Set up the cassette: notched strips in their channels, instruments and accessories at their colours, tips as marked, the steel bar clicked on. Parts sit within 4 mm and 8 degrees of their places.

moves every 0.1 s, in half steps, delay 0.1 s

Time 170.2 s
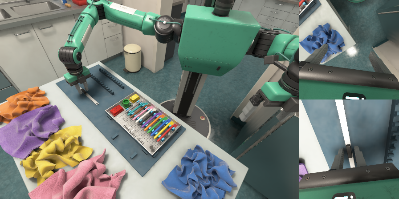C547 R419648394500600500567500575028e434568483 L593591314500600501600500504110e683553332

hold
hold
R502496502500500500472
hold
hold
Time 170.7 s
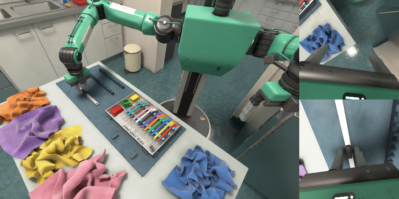C547 R419648394500600500567500575027e434568483 L593591314500600501600500504110e683553332

hold
hold
hold
R502478502
R506458499
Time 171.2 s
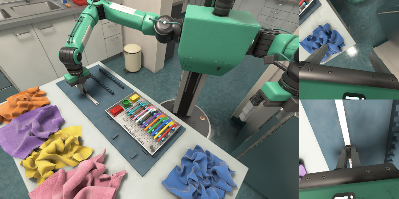C547 R419648394500600500567500575011e434568483 L593591314500600501600499504110e683553332

R525440491
R547434481
R569452468
R588480458500502500500
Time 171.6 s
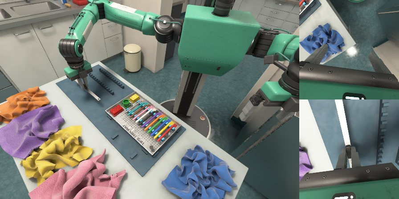C547 R426636391499600500567500575011e434568484 L594591314500600501600500504110e683553332

R597496452
R599498454
R597498454
R597496454
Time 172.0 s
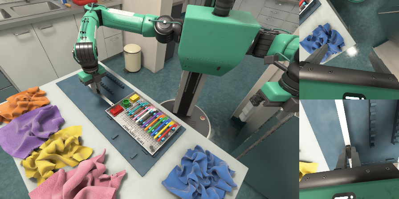C547 R446635381499600500567500574011e430575474 L593591314501600501600499504110e683553332

R597496454
R599498454e492558406
R597498454500502500500e497552401
R599496452e502554396
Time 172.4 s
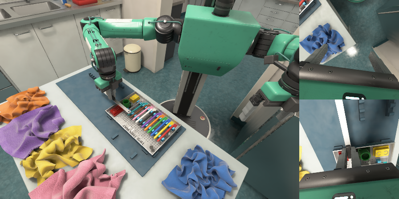C547 R466635371499600500567500574011e428587458 L593591314501600501600499504110e683553332

R599498454
R599498454
R597498454502500498500
R597498454
